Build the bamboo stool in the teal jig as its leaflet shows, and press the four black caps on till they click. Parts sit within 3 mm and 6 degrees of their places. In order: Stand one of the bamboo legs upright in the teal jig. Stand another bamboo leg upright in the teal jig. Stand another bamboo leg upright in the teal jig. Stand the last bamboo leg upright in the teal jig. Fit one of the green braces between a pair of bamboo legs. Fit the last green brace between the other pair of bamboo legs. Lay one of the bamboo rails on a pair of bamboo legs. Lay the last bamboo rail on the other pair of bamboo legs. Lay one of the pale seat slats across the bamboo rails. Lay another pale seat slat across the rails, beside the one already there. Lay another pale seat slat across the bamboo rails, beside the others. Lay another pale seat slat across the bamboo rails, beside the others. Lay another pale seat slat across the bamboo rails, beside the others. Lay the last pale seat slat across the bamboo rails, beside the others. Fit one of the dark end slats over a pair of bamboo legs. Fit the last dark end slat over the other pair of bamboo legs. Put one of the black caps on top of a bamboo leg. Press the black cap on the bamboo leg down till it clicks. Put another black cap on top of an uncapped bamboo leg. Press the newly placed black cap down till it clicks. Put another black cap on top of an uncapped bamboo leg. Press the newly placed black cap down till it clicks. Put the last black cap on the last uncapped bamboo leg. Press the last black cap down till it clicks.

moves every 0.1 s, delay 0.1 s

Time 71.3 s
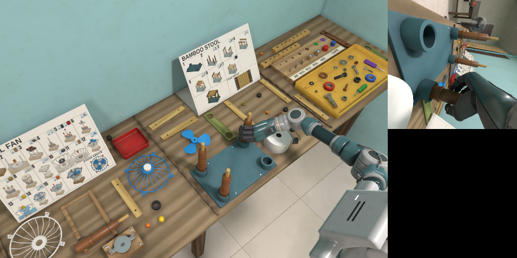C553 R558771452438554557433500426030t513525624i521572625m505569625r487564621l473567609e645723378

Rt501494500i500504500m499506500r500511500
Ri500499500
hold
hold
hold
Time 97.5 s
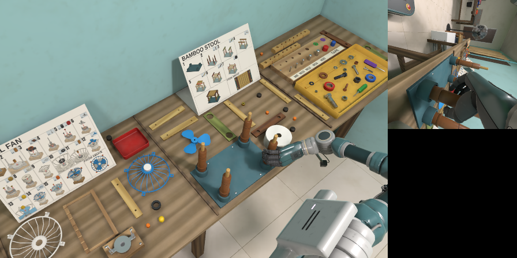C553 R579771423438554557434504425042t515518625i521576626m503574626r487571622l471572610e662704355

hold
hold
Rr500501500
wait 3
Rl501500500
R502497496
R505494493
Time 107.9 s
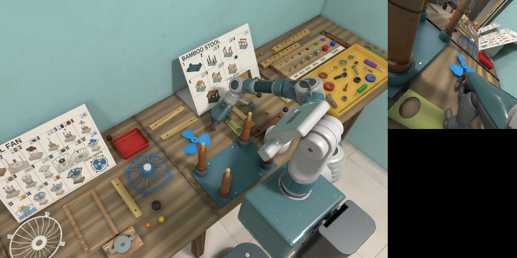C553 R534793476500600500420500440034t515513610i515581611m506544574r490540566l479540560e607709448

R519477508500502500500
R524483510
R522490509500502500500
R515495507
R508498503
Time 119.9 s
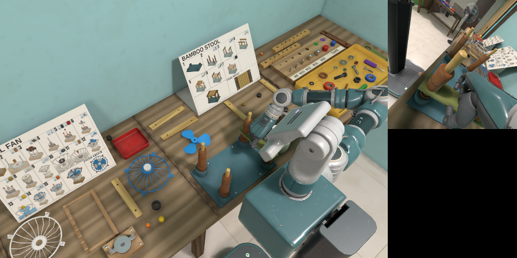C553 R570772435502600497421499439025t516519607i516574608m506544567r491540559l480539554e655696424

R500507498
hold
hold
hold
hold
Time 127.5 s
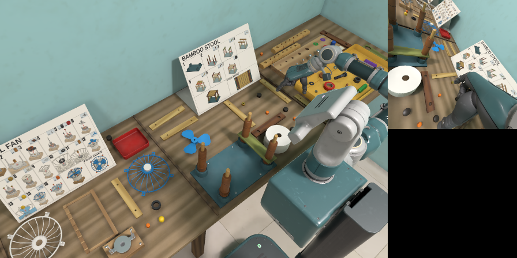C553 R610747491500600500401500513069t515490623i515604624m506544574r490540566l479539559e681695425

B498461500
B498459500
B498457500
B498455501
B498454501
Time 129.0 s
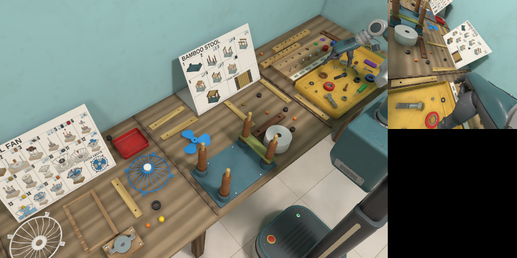C553 R671747534500600500401500513069t515490623i515604624m506544574r490540566l479539559e742695468

B497452500
B498453500
B498454501
B498455501
B497457500
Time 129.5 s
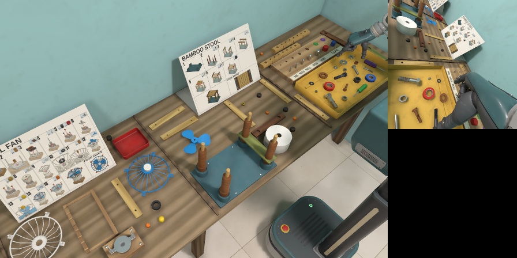C553 R692747548500600500401500513069t515490623i515604624m506544574r490540566l479539559e764695483

B497459499
B498462500
B499464500
B498466500
B498468500
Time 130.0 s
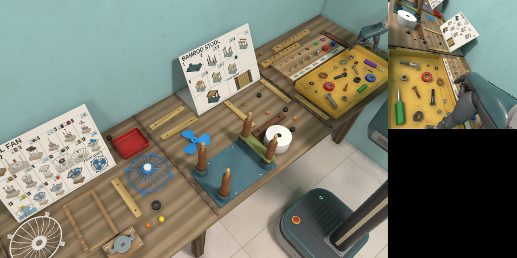C553 R710747560500600500401500513069t515490623i515604624m506544574r490540566l479539559e782695495

B498471501
B499474500
B499477500
B499480500
B499484500
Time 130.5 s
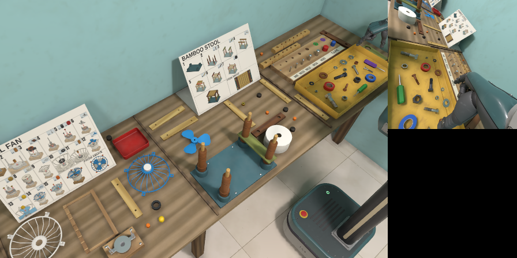C553 R722747569500600500401500513069t515490623i515604624m506544574r490540566l479539559e796695505

B499487500
B500490500
B500493500
hold
hold
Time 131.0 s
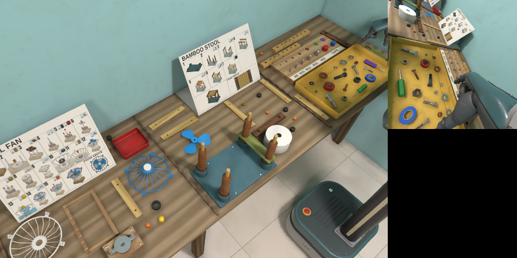C553 R726747572500600500401500513069t515490623i515604624m506544574r490540566l479539559e799695508

hold
hold
hold
hold
R501500500499502500500
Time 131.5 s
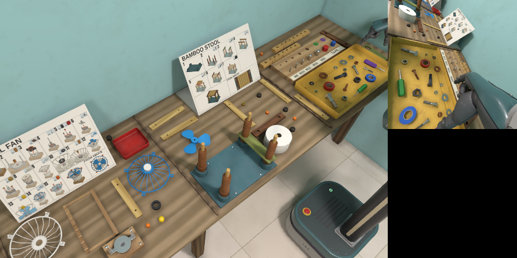C553 R726747572500600500401500513069t515490623i515604624m506544574r490540566l479539559e800695508

R501499502499505500500
R502499505498509500500
R504500507497512500500
R505500509496515501500
R506500511495517501500
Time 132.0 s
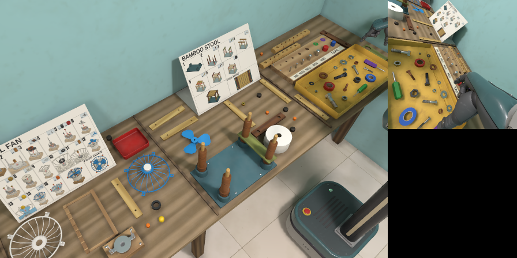C553 R728747575499600495405501531069t515490623i515604624m506544574r490540566l479539559e800694508

R507500512495519501500
R506500511495519501500
R506500511495519500500
R506500512495518500500
R506500512495518501500
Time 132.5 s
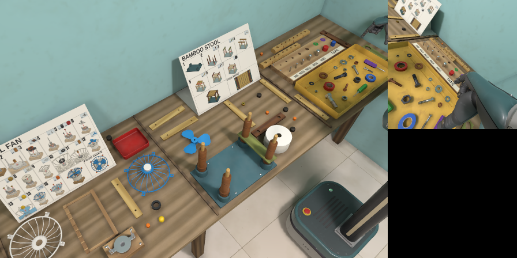C553 R731748581495599486419504559069t515490623i515604624m506544574r490540566l479539559e799694508

R506501512495518501500
R506501511495519500500
R506500511495519500500
R507500511495518501500
R507500511495518501500
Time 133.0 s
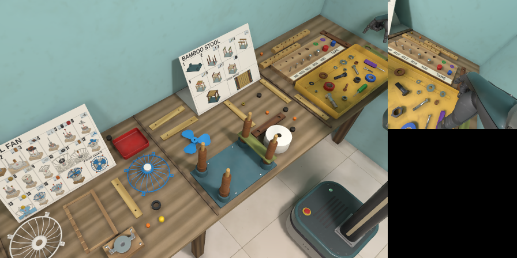C553 R734748588487597479444510582069t515490623i515604624m506544574r490540566l479539559e798694510

R507500511495519500500
R506501511495519500500
R506501511495518500500
R506500511495518500500
R507500511495518501500
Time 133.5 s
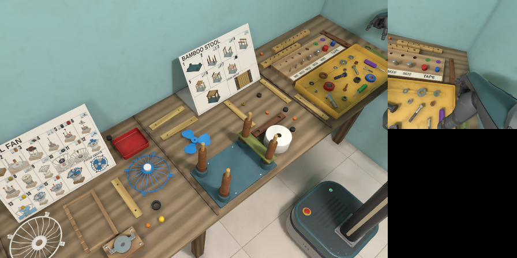C553 R738749595479594475474519595069t515490623i515604624m506544574r490540566l479539559e796694512

R507501511495519501500
R506503510495519500500
R505504509495518500500
R505506509495518500500
R506507509495519500500
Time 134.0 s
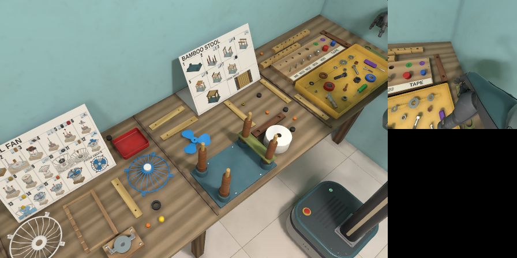C553 R741751601468591475507529595069t515490623i515604624m506544574r490540566l479539559e794695515

R506507509495519501500
R505506508495518501500
R505506508495518500500
R505507509495518500500
R505507509495518500500
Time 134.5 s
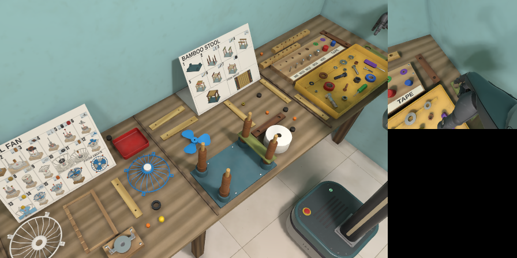C553 R744755607459589478539538584069t515490623i515604624m506544574r490540566l479539559e790696520

R506507508494519501500
R505507508495519501500e488500511
R505509508495518500500e487499512
R504515506496515500500
R503522505497512500500
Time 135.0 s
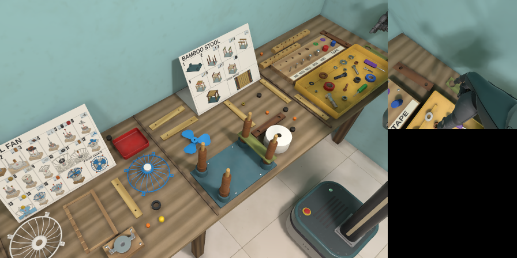C553 R747760613451586485563547562069t515490623i515604624m506544574r490540566l479539559e784696525

R503528502498508500500
R501529500499504500500
R500524499499502500500
R500517499
R500508498
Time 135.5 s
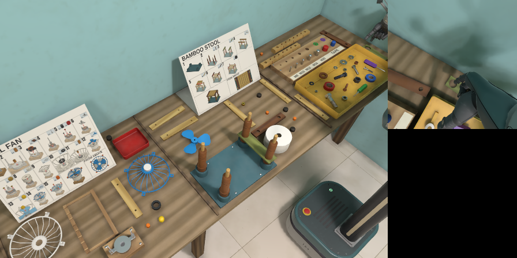C553 R747774614450585487569549553069t515490623i515604624m506544574r490540566l479539559e779700528

hold
hold
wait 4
R499498499
hold
hold
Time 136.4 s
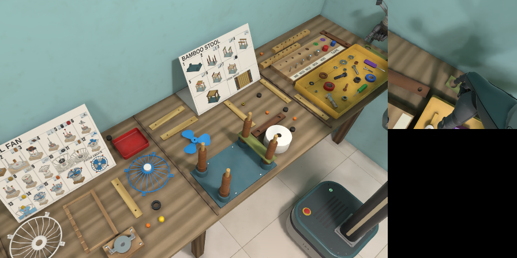C553 R748775614450586487569549553069t515490623i515604624m506544574r490540566l479539559e778701529

R500499498
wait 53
R500499497 B501499500
R500499495 B503498500
R501499493 B505497500
R502499491 B507497500
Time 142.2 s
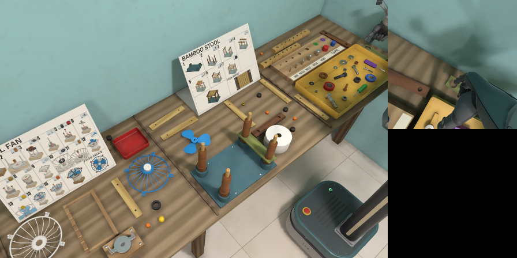C553 R748775614450586487569549553069t515490623i515604624m506544574r490540566l479539559e779701529

R502499488 B509496500
R502499486 B511495500
R503499485 B513494500
R503499485 B513493500
R503499484 B514493500
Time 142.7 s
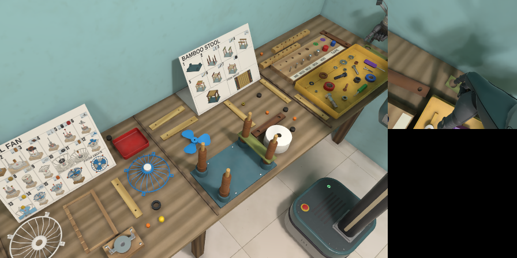C553 R748775614450586488570548553069t515490623i515604624m506544574r490540566l479539559e783699530

R503499483 B514493500
R503499483 B514493500
R502499484 B513494500
R502499485 B512494500
R502498487 B510495500
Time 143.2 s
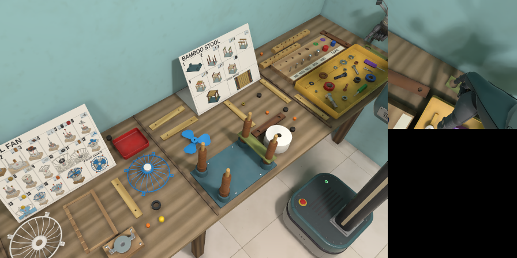C553 R748775614450586487570548553069t515490623i515604624m506544574r490540566l479539559e787698533

R502499489 B508496500
R502499491 B507497500
R500499493 B505497500
R500499496
hold
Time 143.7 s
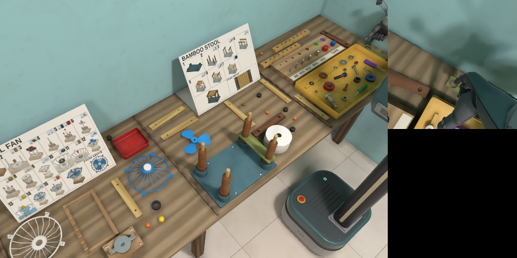C553 R747775615450586487570549553069t515490623i515604624m506544574r490540566l479539559e790696535

hold
hold
hold
hold
hold
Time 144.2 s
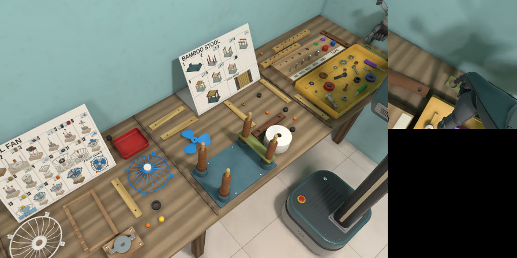C553 R748775614450586487569549553069t515490623i515604624m506544574r490540566l479539559e790696535

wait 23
R498510497
R497520496
R497523497
R497519500
R495512504
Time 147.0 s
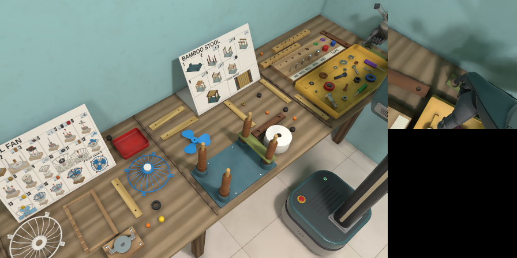C553 R747782614450586487569549553069t515490623i515604624m506544574r490540566l479539559e788698536

R492505508
R489501510
R488499511
R488499512
R489499512
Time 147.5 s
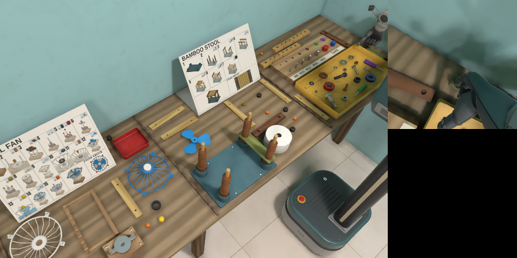C553 R743785619450586487569549553069t515490623i515604624m506544574r490540566l479539559e783700541

R489499511
R488499511
R488499511501500500500
R488500511501500499500
R487500511502499497500
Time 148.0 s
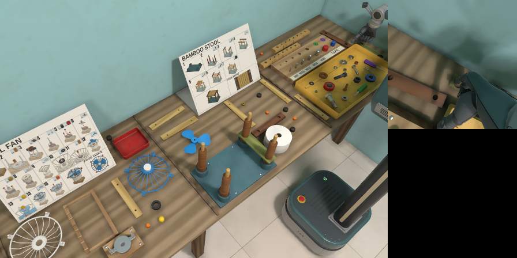C553 R736786626450586488570548553069t515490623i515604624m506544574r490540566l479539559e775703547

R487500511502499496500
R487501510503500496500
R488501510503500496500
R487501510502499495500e480503510
R488500510502499495500e479501511
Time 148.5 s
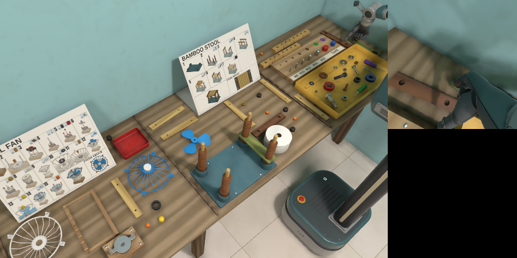C553 R730786632456589490572542555069t515490623i515604624m506544574r490540566l479539559e768705551

R490495508502500496500
R493491505502500497500
R497487500
R500486497
R502490497
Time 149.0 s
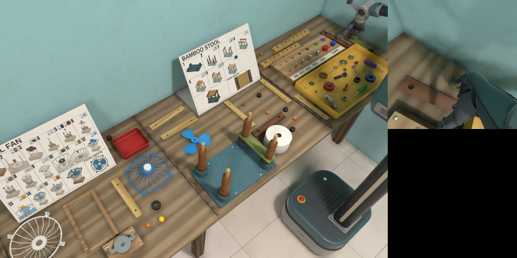C553 R726784637462592492574536557069t515490623i515604624m506544574r490540566l479539559e762704554

hold
hold
hold
hold
hold
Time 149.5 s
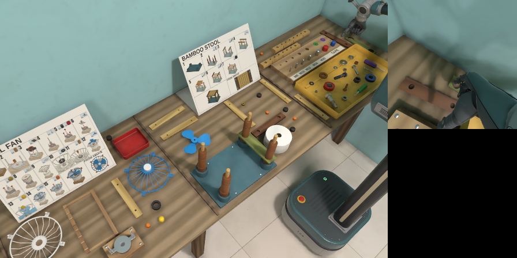C553 R726782636462592492574536557069t515490623i515604624m506544574r490540566l479539559e763704554

R502495498t500506501i500494501
R505492497500500499500t500511501i500488501
R510490495501500497500t500513500i500485497
R513490494502500494500t499512494i500487492
R517493493502500491500t499512487i500491489
R519497492503500488500t500507490
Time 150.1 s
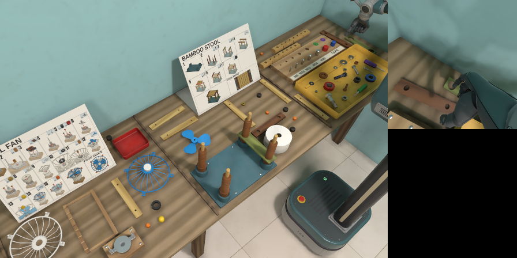C553 R730778635466594493575532558046t515504623i515587622m506544574r490540566l479539559e767702553

R521502491503500485500t500503494i500497493
R520506491503500484500t500502497i500498498
R518507492503500485500t500506497i500495498m500500499r500500499l500500499
R515505493503499488500t500501497i500500499m500500501r500500501l500500501
R511503494502499492500t500500498r500500501
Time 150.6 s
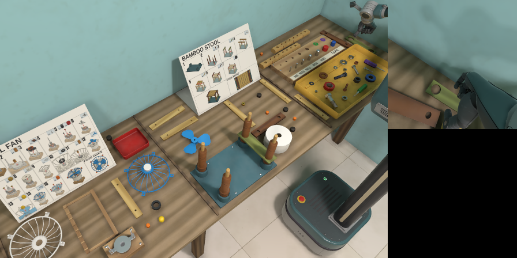C553 R743780631493600499581506559032t515514611i515579612m506544574r490540566l479539559e769702551

R507502496501500495500m500500501r500500501l500500501
hold
R500500498500500499500
hold
hold
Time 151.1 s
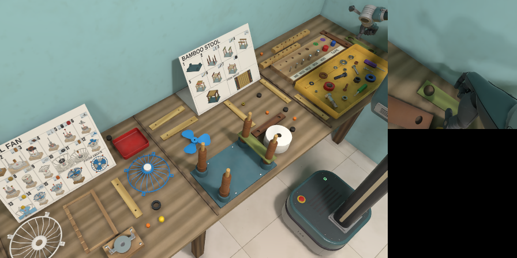C553 R746782630500600500581500559034t515513610i515581611m506544575r490540567l479539560e770702551

R501507498
R502516499500501500500
R503524499500502500500
R502526499
R501521498
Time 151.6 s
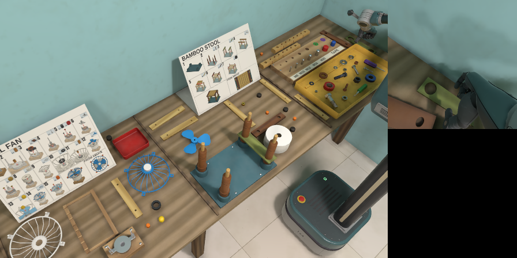C553 R747791631500600500582500558033t516514610i515581611m506544575r490540567l479539560e767706552

R500513497e493502503
R500505497t499499500e495500503
hold
R500499498
Rt498498500
Rt499501497i501497496
Rt500504497i501495497
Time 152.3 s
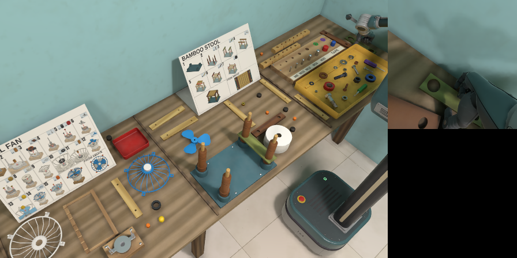C553 R747795630500600500582500558033t516514610i515581611m506544575r490540567l479539560e765706553

Rt500504497
Rt500504499i500496500
Rt501504500i501495500
Rt501504500i501495500
Rt500500499i500499499
Rt500503499i501496498m500500498r500500498l500500499
Rt500506498i501494497m500500497r500500497l501500497
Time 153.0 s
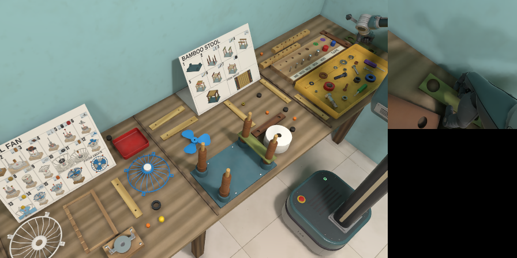C553 R747795630500600500582500558026t517518607i516574608m506544575r490540567l479539560e765706553

Rt500508499i501493498m500500497
Rt500507498m500500497r500500497l501500497
Ri501492498m500500497r500500497l501500497
Rm500500497r500500497
Rt500507498m500500497r500500497l500500498
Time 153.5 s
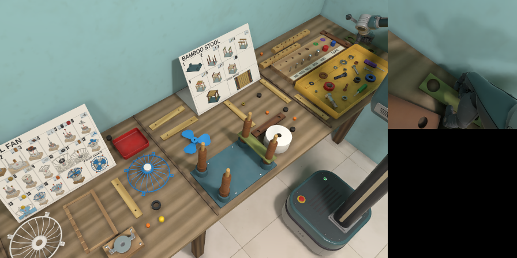C553 R747795630500600500582500558025t517519607i517574608m506544570r490540562l479539556e765706553

Rm500500497r500500497l500500498
Rl501499500
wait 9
Rt500504499i501496499l499500500
Rt501500500i500499500l500500501
Rt500499500i500501500l501500500
Rt499498500i499502500l501500500
Rt499497501i499503500
Rt499497501i499504500m500500503r500500502l500500502
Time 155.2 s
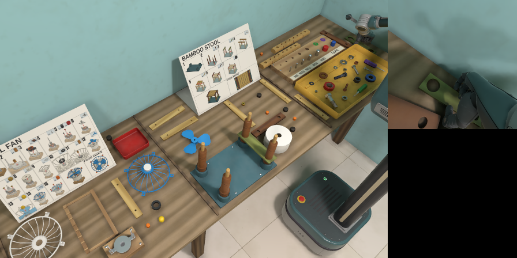C553 R747795630500600500582500558027t516518607i516576608m506544566r491540559l480538554e765706553

Rm500500505l500500503
Rm500500506r499501504
Rr499501503
Rr500500502l500500501
Rr500500502l500501501
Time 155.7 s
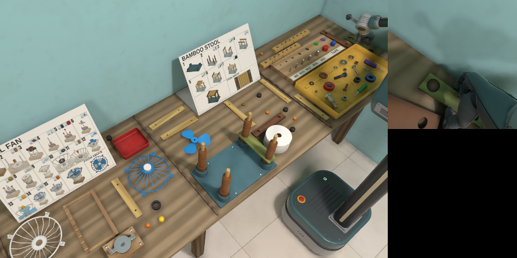C553 R747795630500600500582500558031t516516608i516579608m506544572r490541562l479538557e765706553

Rt499499500
Rr500500501
R499499499
R499500500
R499502500t500498500
R499503499t500499500
R499503498m500500501r500500501l500500501
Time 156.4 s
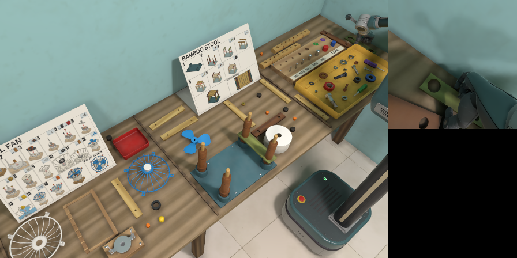C553 R747795631500600500582500558032t515514608i516579608m506544573r490540564l479539558e764707553

R500503498t500501500
R500499498
hold
R500499499
hold
hold
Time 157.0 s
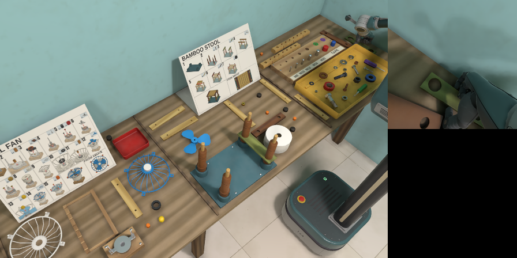C553 R747796631500600500582500558031t516515608i516579608m506544574r490540565l479539559e764707553

hold
Ri500499499r500500501
Rt501505499i501495500
hold
Rt501504499i501495500
Rt500499500i500499499
Rt499502500i500496498m500500499r500500498l500500499
Rt500505500i501494498m500500497r500500497l501500497
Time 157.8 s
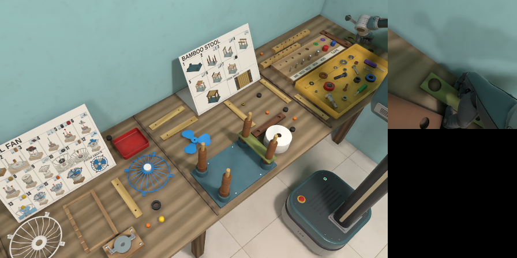C553 R747796631500600500582500558028t516517607i516576608m506544574r490540566l479539559e764707553

Rt500507499i501494498
Rt501508498i501492499m500500497r500500497
Rm500500497r500500497l501501498
Rm500500497l501500498
Rm500500497r500500497l501499499
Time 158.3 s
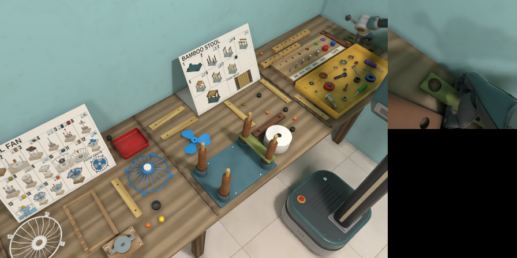C553 R747796631500600500582500558026t516518607i516574608m506544569r490540561l479540556e764707553

Rl501499499
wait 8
R500495499
R500489499
R498479497
R497470495
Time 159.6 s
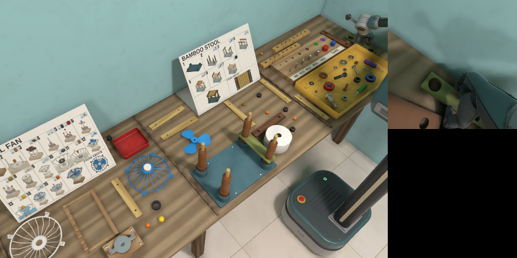C553 R746794631500600500582500558026t516518607i516574608m506544567r491540559l480539554e765706553

R493460493
R488454490
R481454485500497500500
R476458481500494500500
R472464479500490500500
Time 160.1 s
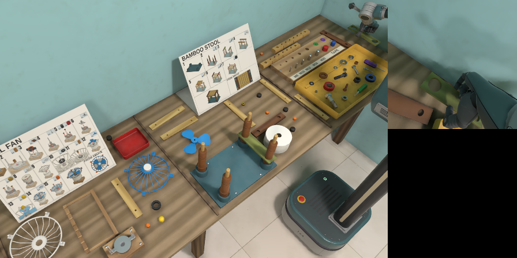C553 R741774627500600500581500559026t516518607i516574608m506544567r491540559l480539554e772700550

R468469477500486500500
R465474475500483499500e506492497
R464476474500481499500e504492498
R464477474499480500500
R464477474499481500500
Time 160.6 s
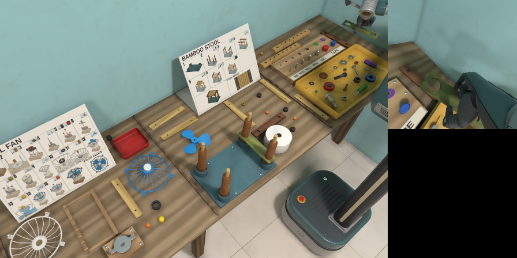C553 R724758615501600501562499578026t516518607i516574608m506544567r491540559l480539554e775696547

R464477474500481500500
R463477474500480500500
R463477474499480500500
R464477474499481500500
R463478474500481501500
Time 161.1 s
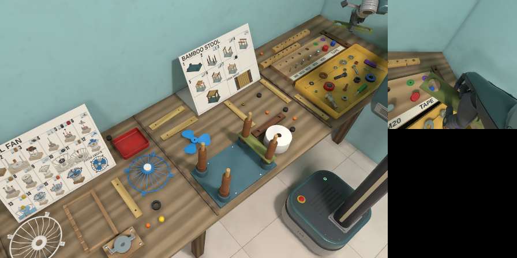C553 R702745600501600500526500597026t516518607i516574608m506544567r491540559l480539554e773693549

R463480473500480501500e490492505
R462484473500480500500
R461487472500481500500
R460492471499481500500
R460495472500481500500
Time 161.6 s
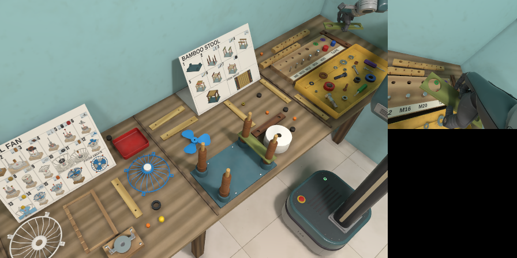C553 R684736588500600501494499600026t516518607i516574608m506544567r491540559l480539554e768691552

R460496471500481500500
R460497471500480500500e478494509
R459497471500480500500
R459496471500481501500
R459496470499481501500
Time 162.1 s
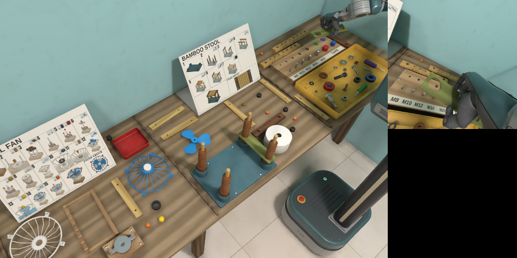C553 R662735574501600501458500591026t516518607i516574608m506544567r491540559l480539554e755688558

R460497471499481500500
R460497471500481500500e471496507
R459497471500480501500e470495505
R459497471500480501500
R460497471500481500500
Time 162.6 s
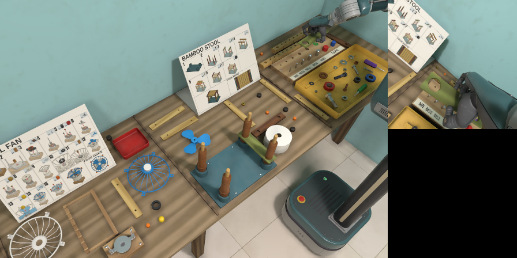C553 R640733559500600500429500570026t516518607i516574608m506544567r491540559l480539554e737686562

R460496471500481500500
R460496471500481500500
R460497471500481501500e466498498
R459497471500480501500
R459496471500480501500
